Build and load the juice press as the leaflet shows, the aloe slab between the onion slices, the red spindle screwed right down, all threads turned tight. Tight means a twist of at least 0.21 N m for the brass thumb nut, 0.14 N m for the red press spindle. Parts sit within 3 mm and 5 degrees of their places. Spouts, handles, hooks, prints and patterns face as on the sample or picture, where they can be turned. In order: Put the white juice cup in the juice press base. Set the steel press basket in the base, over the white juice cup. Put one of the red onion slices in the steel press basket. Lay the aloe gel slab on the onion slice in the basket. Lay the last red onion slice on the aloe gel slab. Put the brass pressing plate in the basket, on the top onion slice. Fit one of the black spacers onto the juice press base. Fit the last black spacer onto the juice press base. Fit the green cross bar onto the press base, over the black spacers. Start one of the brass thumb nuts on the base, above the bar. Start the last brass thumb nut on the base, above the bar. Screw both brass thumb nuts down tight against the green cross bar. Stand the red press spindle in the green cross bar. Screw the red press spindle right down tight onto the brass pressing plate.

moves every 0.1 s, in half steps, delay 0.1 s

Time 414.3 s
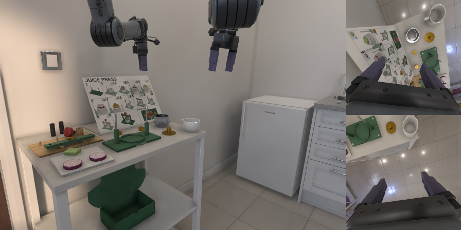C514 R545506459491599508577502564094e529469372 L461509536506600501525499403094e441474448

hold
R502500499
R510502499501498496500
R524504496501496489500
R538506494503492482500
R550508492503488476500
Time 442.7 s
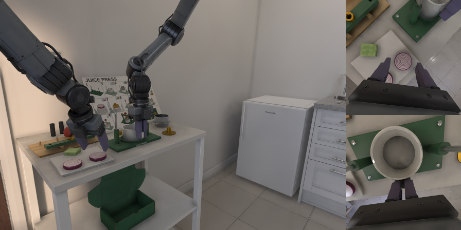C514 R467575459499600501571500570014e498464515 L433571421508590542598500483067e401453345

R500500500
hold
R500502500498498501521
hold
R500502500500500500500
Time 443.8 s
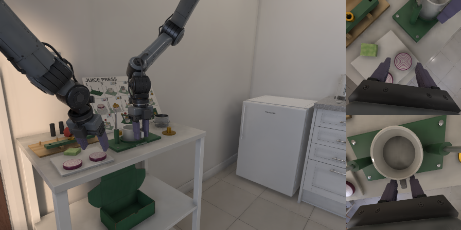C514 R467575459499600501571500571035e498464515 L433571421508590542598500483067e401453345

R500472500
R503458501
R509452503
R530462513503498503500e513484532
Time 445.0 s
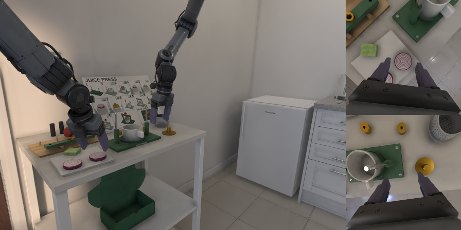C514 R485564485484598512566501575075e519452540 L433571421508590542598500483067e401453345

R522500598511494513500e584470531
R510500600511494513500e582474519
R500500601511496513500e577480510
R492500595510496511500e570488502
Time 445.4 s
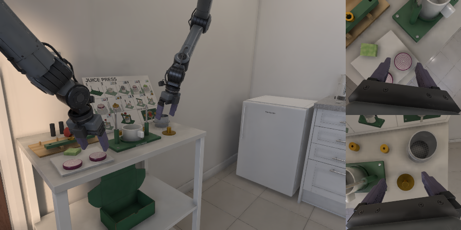C514 R490564507475595519563501578094e538445547 L433571421508590542598500483067e401453345

R488500584509494509500e552492499
R489498561507496508500
R492498539504498505500
R496500518503500503500
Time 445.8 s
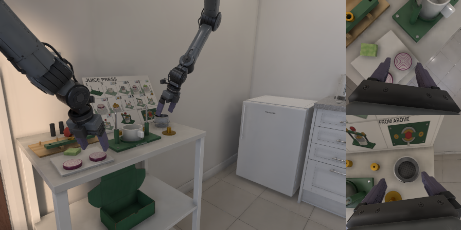C514 R488564525467591524560500580094e549443548 L433571421508590542598500483067e401454345

hold
R501500497500500500500
R499500498
hold
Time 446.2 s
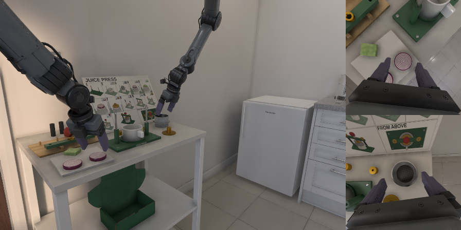C514 R488564527466591525560500580094e549442548 L433571421508590542598500483067e401454345

hold
R499508504
R496516508
R491526509
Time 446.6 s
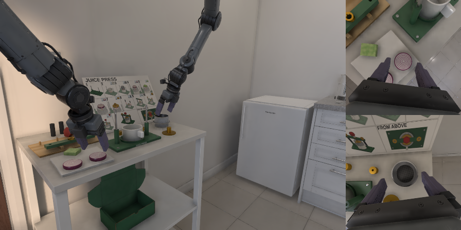C514 R488565528466591525560500580094e549443548 L433571421508590542598500483067e401454345

R487534513500502500500
R489534512
R491528509
R492520507
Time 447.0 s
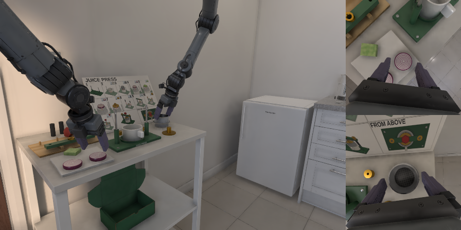C514 R485571530466591525561500580094e545447546 L433571421508590542598500483067e401454345

R495514504
R498508501
hold
hold
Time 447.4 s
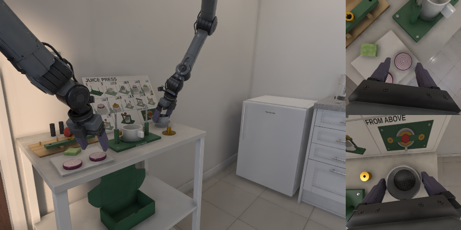C514 R484575531466591525561500580094e543449545 L433571421508590542598500483067e401454345

R500500500500500500460
R500500500500500500460
R500500500500500500460
hold
R500500500500500500460
R500500500500500500460
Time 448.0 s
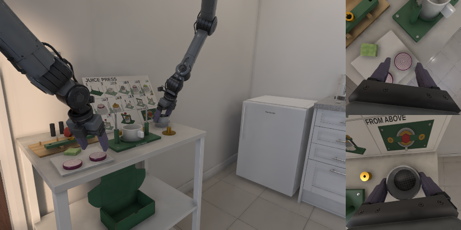C514 R484575531466591525561500580078e543449544 L433571421508590542598500483067e401454345

R500500500500500500490
R500500500500500500490
R500500500500500500490
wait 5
R500488500
R501474497
R506456487
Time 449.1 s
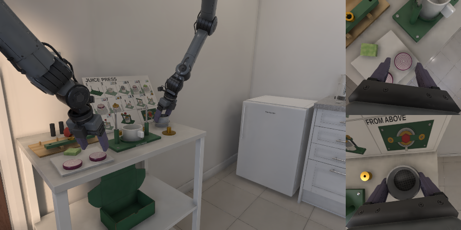C514 R484574531466591525561500580078e543448545 L433571421508590542598500483067e401454345

R511444471500498500500
R520444447500496500500
R527448428500496500500e535492497
R528452419500496500500e533502491
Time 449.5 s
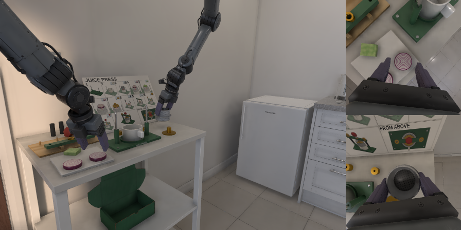C514 R487563525466591525559500580078e549443548 L433571421508590542598500483067e401454345

R523454418500496500500e529510486
R514460415500496500500e517522482
R505466408500496500500e506536473
R492476406501496502500e487550466
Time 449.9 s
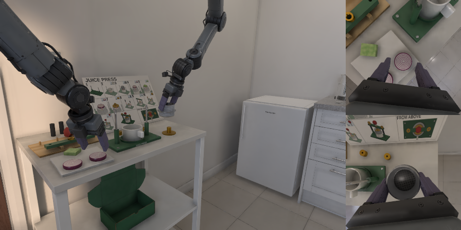C514 R492553506466591524557500582078e555445545 L433571421508590542598500483067e401453345

R483484404501496502500
R473492406500496500500e448562458
R465498408500496500500e447566448
R461502410500496500500
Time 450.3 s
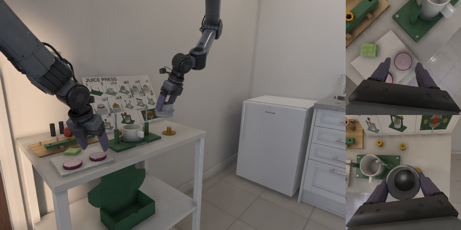C514 R488549486465591523554500584078e548457537 L433571421508590542598500483067e401453345

R455504416500496500500
R436508439500496500500
R420516463500494500500
R416520488
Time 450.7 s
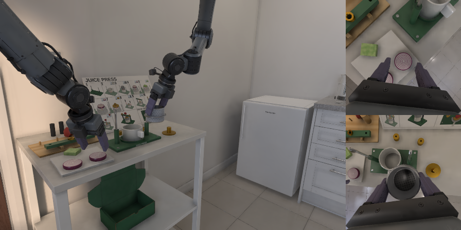C514 R477550468464591522552500586078e535468525 L433571421507591542598500483067e401454345

R422520505499496503500
R445514512
R468508511
R485502505
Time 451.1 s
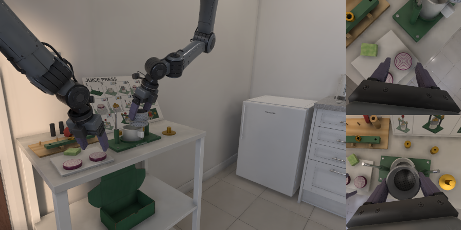C514 R462555467463591521549500587078e537473518 L433571421507591542598500483067e401454345

R494500502
hold
R500500500
hold
hold
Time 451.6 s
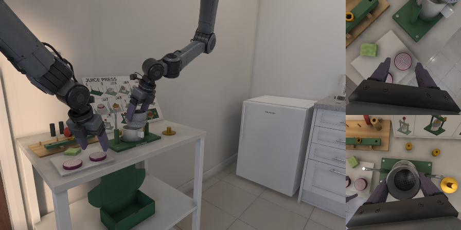C514 R460555468463591521549500587078e537473517 L433571421508590542598500483067e401454345

hold
R491500505
R481504513
R475504515499500498500
R479504513
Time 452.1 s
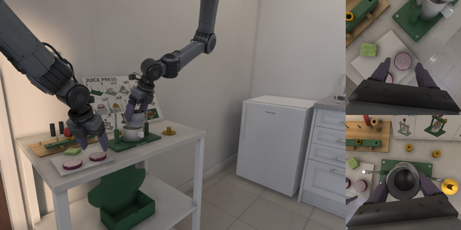C514 R457556469463591521549500587078e537474516 L433571421508590542598500483067e401454345

R488508508
R497514503
R500518500
R500518500
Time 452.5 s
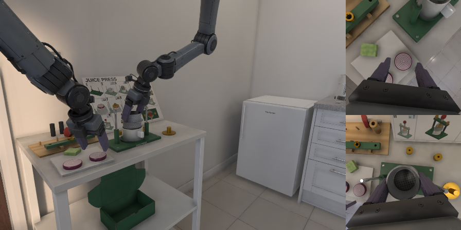C514 R455558471464591520549500587078e537475514 L433571421508590542598500483067e401454345

R500518500
R500518500
R500516500
R500514500e503504491
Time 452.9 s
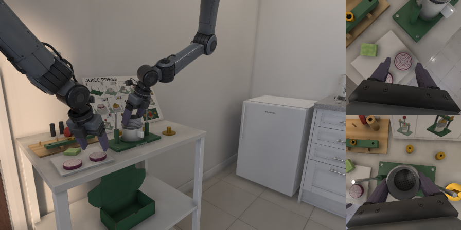C514 R455562471464591520549500587078e537475513 L433571421508590542598500483067e401454345

R500508500
hold
R500500500
hold
R500500500500500500515
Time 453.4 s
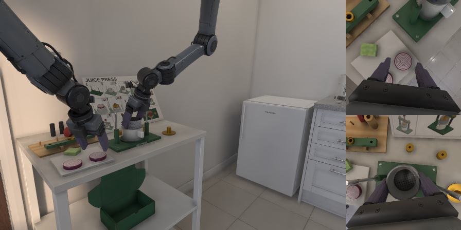C514 R455564471464591520549500587078e537476512 L433571421508590542598500483067e401454345

hold
hold
hold
hold
hold
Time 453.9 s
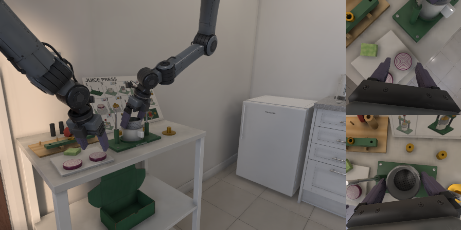C514 R454564471464591520549500587093e537476512 L433571421508590542598500483067e401454345

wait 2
R505490496 L501510504
R509478495 L503520509
R515466493 L505530515
R518458490 L503534516
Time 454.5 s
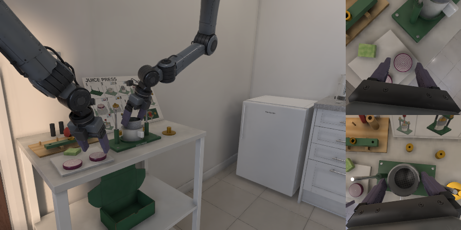C514 R456561470464591520549500587093e538476513 L434574422508590542598500483067e402455346

R515464493 L502528512
R509474495 L501518508
R505486496 L499508504
hold
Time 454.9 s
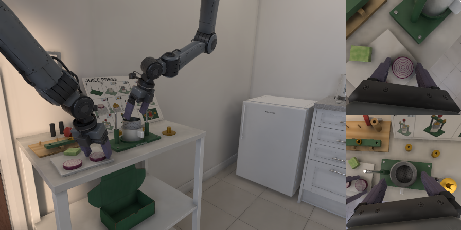C514 R459554469464591520549500587093e538474517 L434580425508590542598500483067e404460350

L500500500
L500500500500500500497
hold
hold
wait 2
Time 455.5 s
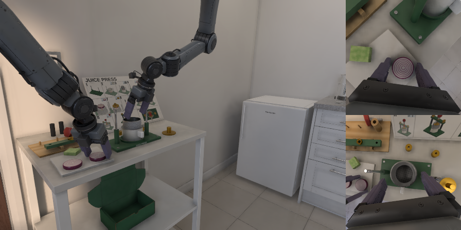C514 R459554469464591520549500587093e538473517 L434580425508590542598500483065e404460350

L500500500500500500497
hold
L500500500500500500497
hold
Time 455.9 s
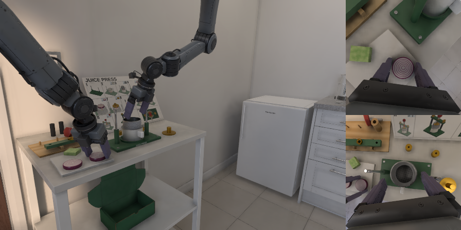C514 R459554469464591520549500587093e538473517 L434580425508590542598500483058e404460350

L500500500500500500497
hold
L500500500500500500497
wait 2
R500496494494500502497 L500488500
R499488485489500504500 L502472499500502500500
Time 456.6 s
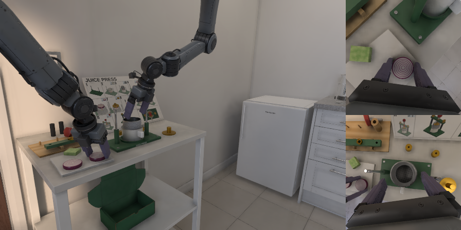C514 R459554469464591520549500587093e538473517 L434580425508590542598500483057e404460350

R500476475479500507500 L506454500503506497500
R499468465470502510500 L511440503506512494500
R501462458464502512500 L516438505511518490500
R501456453460502513497 L523440505515524487500
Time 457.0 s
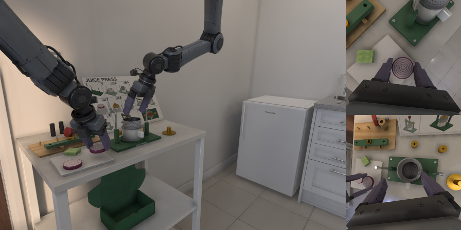C514 R459549463459591507549516586090e547473515 L435570425512589544597498478057e400454347

R501454453458502514500 L525442504516526486500
R501454453458502512497 L525442506518526485500
R501454453457502510500 L525440506520524485500
R501454453459502509497 L525440504523524486500
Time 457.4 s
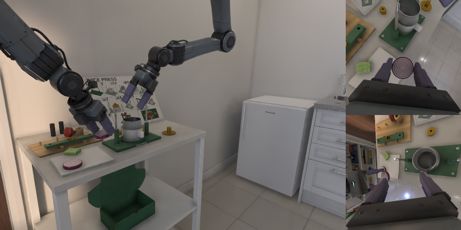C514 R459539453451585480548545575084e559472513 L441557426529582550591493460057e395447344

R501452453459502509500 L525440504523524488500
R501452453459500509497 L525440504523522488500
R503454457461500509500 L523440505525520487500
R502458461465500508497 L525440504525520487500
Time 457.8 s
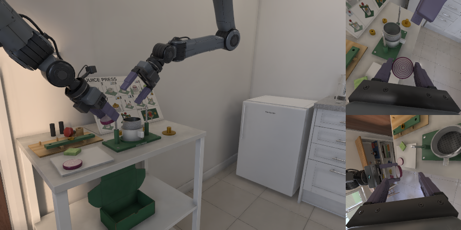C514 R459529443445571456544569556078e564470514 L446544427546569557582493443057e392440341

R501470472474500504500 L522444503524518490500
R499484485484500503497 L518452504522516491500
R499492492492498503500 L513464502516510492500
R501498497498498501497 L509478501509506497500
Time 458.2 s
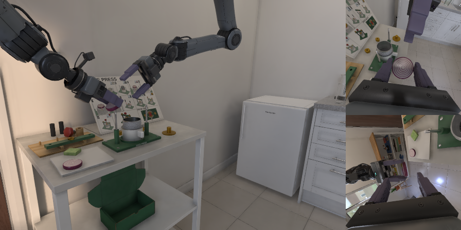C514 R460522436442558443542581541072e565469514 L451532428559554560573498431057e390436340

L504490501506504498500
R500500500500500500497
hold
R500500500500500500497
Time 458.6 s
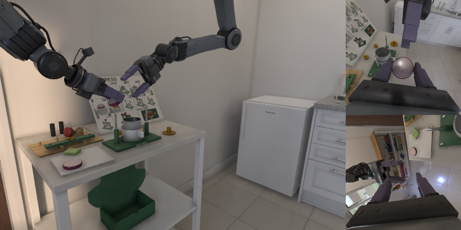C514 R460522436442558442541582541066e565469514 L452529428562550561570500429057e390435340

hold
R500500500500500500497
hold
R500500500500500500497
